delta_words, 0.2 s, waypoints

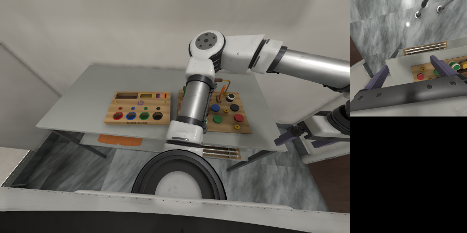R 397 359 138, 0 100 0, -100 0 7, 110. Base. Head 4 56. Camera 592, 0 83 56, 100 0 0

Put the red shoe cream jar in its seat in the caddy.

R left 9 away 11 B500500500
